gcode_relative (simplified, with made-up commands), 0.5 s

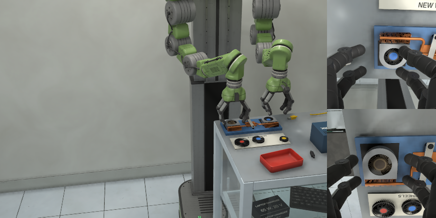R 468 -22 46, 0 0 -100, -7 100 0, 65, tips 18 -41 147, 18 41 146, -18 41 146, -18 -41 146. L 467 158 75, 0 0 -100, 6 -100 0, 47, tips 18 32 147, 18 -31 147, -18 -31 147, -18 31 147. Base. Camera 1938 -342 836, -90 2 -44, 5 100 -5

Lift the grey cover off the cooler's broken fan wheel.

T1 G91 G1 X0.1 Y-0.4 Z-11.7 A0.2 B0.2 C0.0 S61.7
T1 M100 (thumb) 0.0 3.0 -0.1
T1 M100 (index) 0.0 -3.2 -0.6
T1 M100 (middle) 0.0 -3.2 -0.6
T1 M100 (ring) 0.0 3.2 -0.6
T2 G91 G1 X0.0 Y0.0 Z0.0 A0.0 B0.0 C0.0 S47.4
